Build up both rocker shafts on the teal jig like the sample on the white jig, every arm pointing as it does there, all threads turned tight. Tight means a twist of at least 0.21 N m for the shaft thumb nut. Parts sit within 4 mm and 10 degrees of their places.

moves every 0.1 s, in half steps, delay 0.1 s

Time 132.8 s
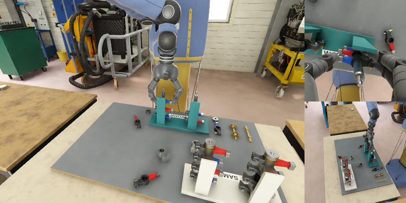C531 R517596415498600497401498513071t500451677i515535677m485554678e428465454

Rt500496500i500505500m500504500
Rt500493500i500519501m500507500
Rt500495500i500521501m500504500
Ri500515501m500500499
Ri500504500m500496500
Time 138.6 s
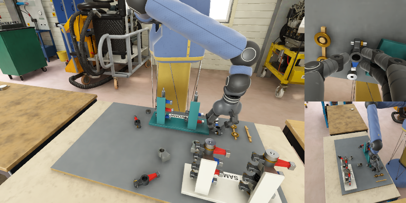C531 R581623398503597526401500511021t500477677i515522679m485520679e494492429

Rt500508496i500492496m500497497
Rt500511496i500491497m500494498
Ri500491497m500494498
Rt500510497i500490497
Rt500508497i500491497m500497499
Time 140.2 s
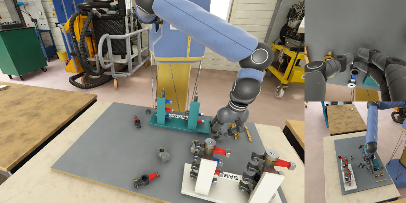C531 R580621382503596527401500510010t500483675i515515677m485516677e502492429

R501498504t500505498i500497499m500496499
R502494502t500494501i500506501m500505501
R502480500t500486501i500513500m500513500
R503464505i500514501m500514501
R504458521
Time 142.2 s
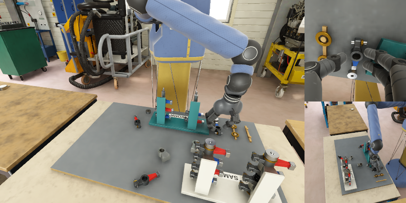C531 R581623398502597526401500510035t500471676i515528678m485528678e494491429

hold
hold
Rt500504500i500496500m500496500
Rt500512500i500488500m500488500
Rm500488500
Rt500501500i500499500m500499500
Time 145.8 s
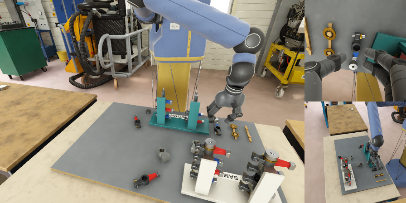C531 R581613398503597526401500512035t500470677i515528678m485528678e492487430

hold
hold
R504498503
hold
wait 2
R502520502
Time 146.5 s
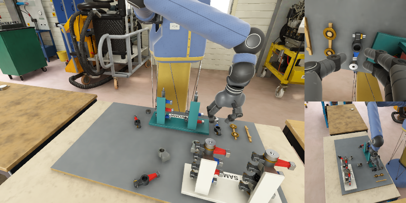C531 R581613398503597526401500513035t500470677i515528678m485528678e492487430

R500542502498498500500
R500544502
R502532500
R502518502500500500500
hold
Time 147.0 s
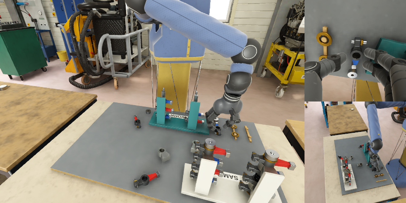C531 R581622398503597525401500512035t500470677i515528678m485528678e493492429

hold
hold
hold
Rt500509500i500491500m500491500
Rt500513500i500487500m500487500
hold
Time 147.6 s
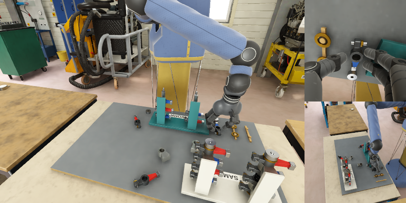C531 R581623398503597526401500512033t500472677i515527678m485527678e493493429

Rt500502499i500498499m500498499
Rt500506497i500495497m500499498
Rt500510495i500491496m500496497
Rt500511495i500491496
Rt500512495i500488496m500494498
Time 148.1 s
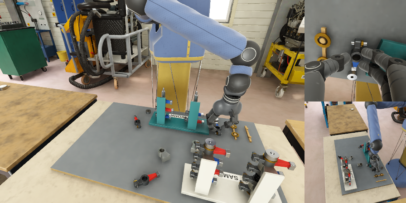C531 R581623398503597526401500512019t500479677i515522678m485518677e493493429

Rt500509497i500490497m500496499
R502498502t500507498i500491497m500498500
hold
R500492500500502500500
R499480494500506500500
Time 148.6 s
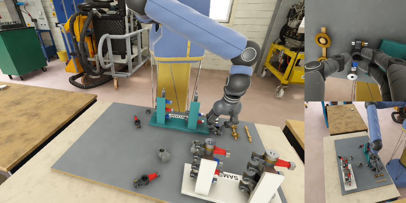C531 R581623398503597526401500512018t500479676i515522678m485517677e493493429

R492474478500516500500
R484478456500530500500i500497500m500498500
R474486434500546500500t500502499i500498500m500497499
R467496418500556500500t500503499i500498500m500496499
R471504425500552500500t500495503i500504502m500502501
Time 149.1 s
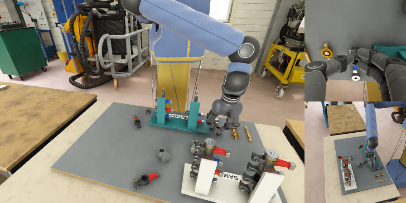C531 R578618388509597524406500534005t500486674i515514676m485515677e488494429

R479514449500536500500t500499501i500501501m500500501
R492512476498518502500t500495502i500503501m500503501
R499502494498506502500t500503499i500497499m500497499
Rt500499501i500501501m500500501
Rt500504499i500497499m500497499
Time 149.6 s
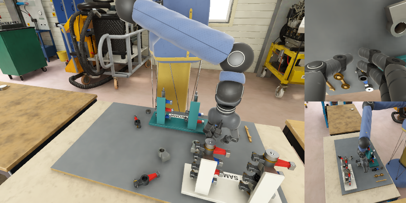C531 R573621375515597521420500560008t500484675i515515677m485515677e484500429

R502486502500500500500t500502500i500499500m500499500
R502464502t500496500i500504500m500504500
R507448516500492500500t500487501i500512501m500512501
R515444537500478500500t500484501i500514501m500515501
R527458564500462500500t500488501
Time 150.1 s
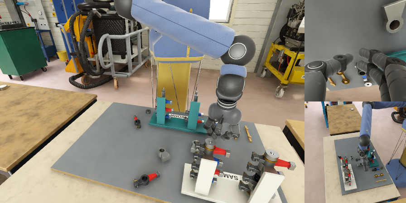C531 R573614376515597521418500558012t500482675i515518677m485517677e483496429

R538482589500444500500
R538504591500444500500
R528518566500460500500
R515520537502476500500
R505512515
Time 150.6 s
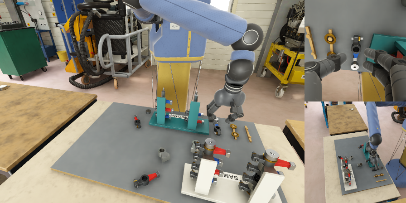C531 R581611396505597525402501519035t500471676i515528678m485528678e489487430

hold
R502496502
hold
hold
R502522502
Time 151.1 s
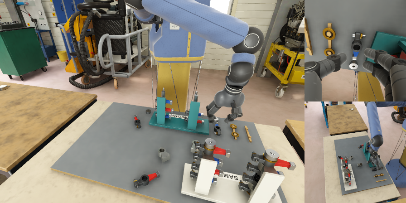C531 R581613398504596526401500515035t500470676i515528678m485528678e490488430

R500544502498498502500
R500548502
R502534500
R502518502
hold
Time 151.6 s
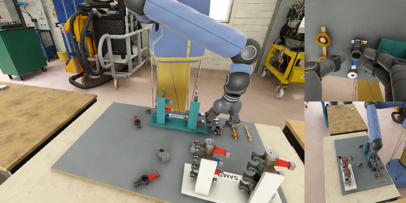C531 R581622398503597525401500514035t500470676i515528678m485528678e492494429

hold
R502498502t500504500i500496500m500496500
Rt500512500i500488500m500488500
Rm500488500
Rt500501500i500499500m500499500
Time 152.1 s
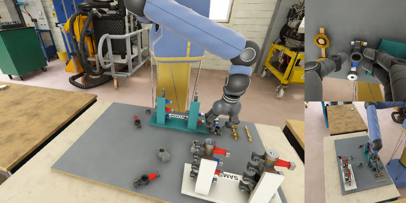C531 R581623398503597525401500514028t500474677i515525678m485525678e492494429

Rt500502498i500498498m500500499
Rt500507496i500494497m500498498
Rt500510496i500492497m500494497
hold
Rt500509497i500490497m500495498
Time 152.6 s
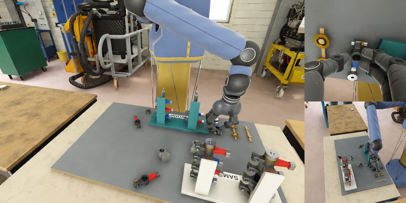C531 R581623398503597525401500514020t500479676i515522678m485519677e492494429

Rt500505499i500492498m500499500
hold
R500496500
R498486498500504500500t500507498
R496476489500510500500
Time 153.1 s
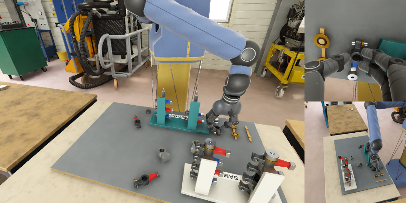C531 R581623398503597525401500514019t500478676i515522678m485517676e492494429

R488474467500524500500i500493498m500497500
R478480443500540500500i500498500
R469490425500550500500t500502500i500498500m500497500
R468500421500554500500t500496502i500503502m500503502
R475510438500544500500t500499501i500500501m500501501
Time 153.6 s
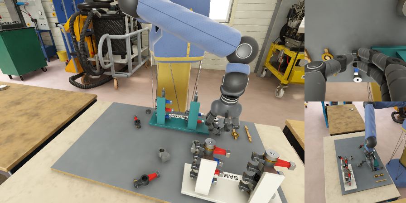C531 R576618386510597523409500541007t500485674i515515676m485515676e486496429

R488510469500524500500t500498502i500500501m500500501
Rt500501500i500499500m500499500
Rt500505499i500496499m500495499
Rt500501500i500499500m500499500
Rt500504499i500497499m500497499
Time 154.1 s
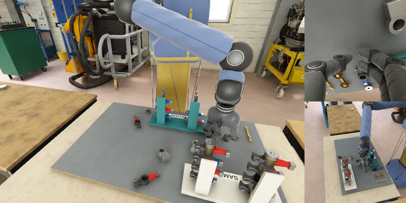C531 R573620377515597521420500560006t500486675i515514677m485514677e483500429

R502486502t500487501i500511501m500511501
R502464502t500484501i500515501m500515501
R496438499500506500500
R484418497498516502500
R464418495497532504500
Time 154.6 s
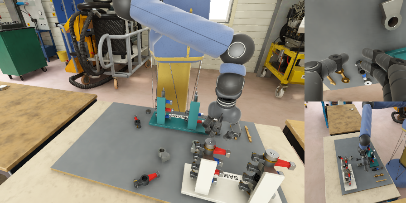C531 R573613376516597521421500561030t500473676i515525678m485525678e481496429

R445432492497552506500
R425452486497570507500
R417474484496578509500e410504522
R417492484496580509500e431486522
R418500482498582512500e443488520
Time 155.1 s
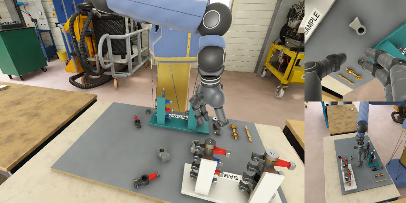C531 R556598373518598508463500593036t500470676i515528678m485528678e458491434

R415508484500584512500e452506515
R415518484502584513500e465508512
R416526482504582511500e478500508
R418530482504580511500e491494504
R418534482504580511500e496502501
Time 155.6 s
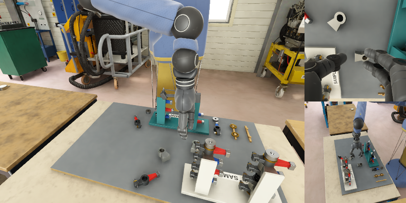C531 R532602367509600497540499592036t500470676i515528678m485528678e445489439

R424536484506576509500e496518499
R437536488507562507500
R455534491503544505500
R476520496502524502500
R492506500502510502500
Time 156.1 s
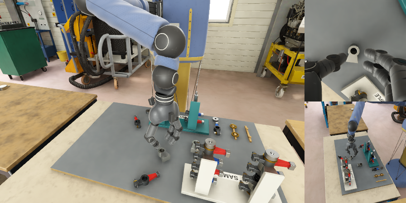C531 R513612362501600500587500550036t500470676i515528678m485528678e443493439

R502498502500502502500
hold
hold
R502518502
R504540503498502500500
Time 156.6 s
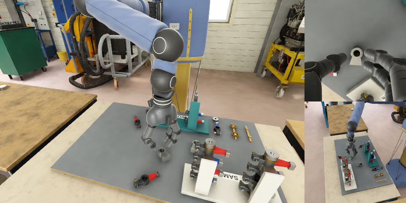C531 R512614362500600500589500546036t500470676i515528678m485528678e443494439

R504546503
R504536503
R501518504500500500500
R501502504
hold
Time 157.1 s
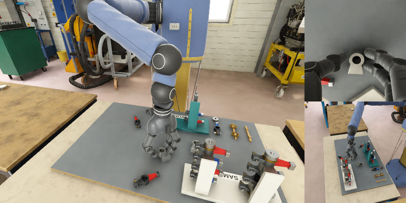C531 R512624362500600500589500545036t500470676i515528678m485528678e443501438

hold
Rt500504500i500496500m500496500
Rt500511500i500488500m500488500
Rt500511500i500488500m500488500
Rt500504500i500497500m500499500
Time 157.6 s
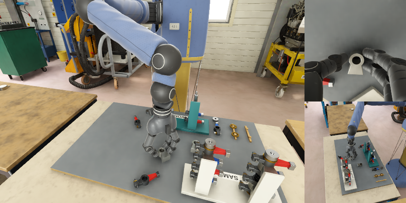C531 R512624362500600500589500545025t500476677i515522678m485524679e443501438

Rt500503498i500500499m500497498
Rt500508496i500496497m500493496
Rt500512494i500492496m500489495
Rt500511495
Rt500513495i500491497m500487496
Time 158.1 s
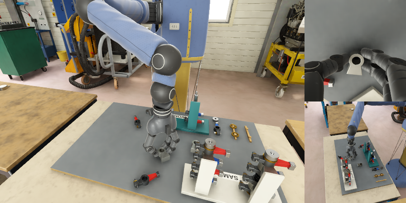C531 R512624362500600500589500545022t500478676i515520677m485523678e443501438

Rt500513496
hold
hold
hold
R502476502
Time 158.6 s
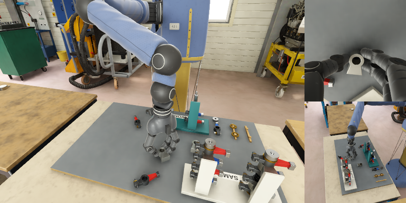C531 R512624362500600500589500545021t500478676i515520677m485523678e443501438

R504452503
R504426509500504500500e503442505
R505410519500506500500e500420510
R505398538500512500500e482430519
R504398556500520500500e467450524
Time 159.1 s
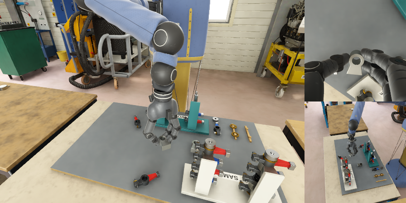C531 R512607365500600499591500542021t500478676i515520677m485523678e442489440

R505406570502524500500e462458527
R507414581502528500500e462458529
R512424590502530500500e469442533
R513434594502532500500e471444533
R512444600502534500500e473438538
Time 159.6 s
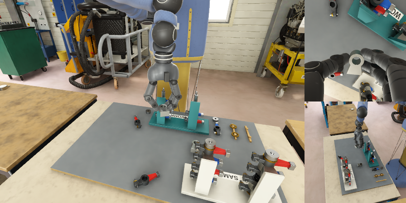C531 R513584386500600499598500518021t500478676i515520677m485523678e431473449

R511452604502536498500e473446538
R509462601504536499500e477448536
R510472598504534499500e480458533
R508486577502526500500e482484521
R506498552502518500500e484504509
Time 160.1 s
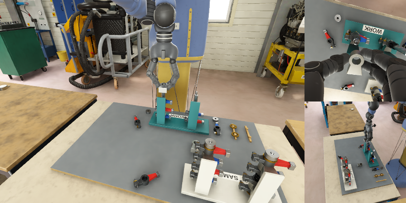C531 R515574413500600499599500486021t500478676i515520677m485523678e423457460

R505502527502510498500e491508502
hold
R503498505502500500500
hold
hold
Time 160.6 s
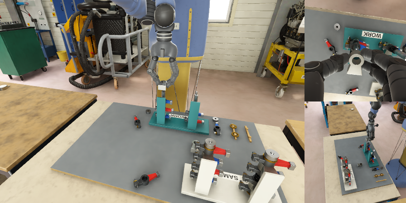C531 R515574418500600500598500479021t500478676i515520677m485523678e421457461

hold
R501510504498500500500
R501520506496502501500
R501522506496502501500
R504518503
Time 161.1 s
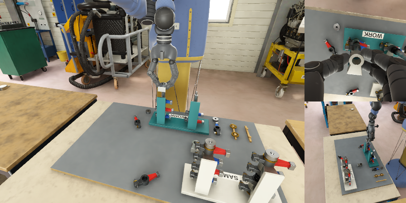C531 R515577419500600498598500479021t500478676i515520677m485523678e421458461

R502516502
R502516502
R502516502
R502514502
R502514502
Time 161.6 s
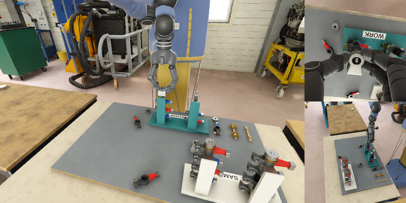C531 R515583418500600498598500479021t500478676i515520677m485523678e421461459

R502516502
R504522503
R503528505500502500500e501518492
R502524502500504500500e501514494
R502518502
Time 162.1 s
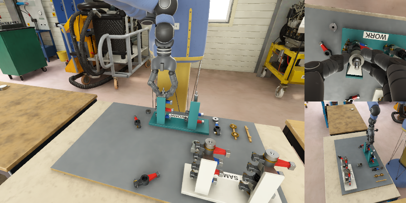C531 R515590419500600498597500478021t500478676i515520677m485523678e422465457

R501508504498502500500
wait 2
R502498502t500510497i500494499m500490497
Rt500503499i500498500m500496499
Rt500499500i500501500m500501500
Rt500498500i500502500m500502500
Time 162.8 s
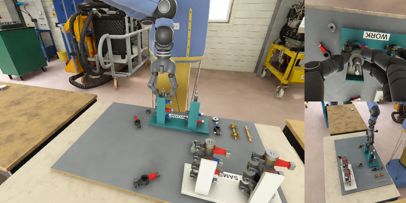C531 R515592419500600497597499476022t500478676i515521678m485523678e422467457

Rt500497500i500503500m500503500
Rt500498500
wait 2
Rt500499500i500501500
Ri500502500
Rt500498500
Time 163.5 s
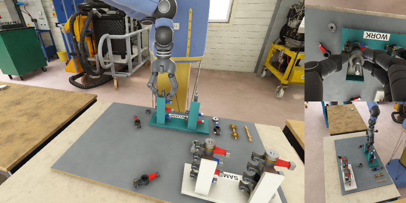C531 R515592419500600497597500476030t500474676i515525678m485526678e422467457

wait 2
R502474502t500495500i500505500m500504499
R502446502t500487500i500513500m500512499
R502418502500498500500t500480500i500521500m500520500e496458522
R502404502500494500500t500475500i500526500m500526500e495448528
R494406501502480500500t500475500i500526500m500526500e494442533
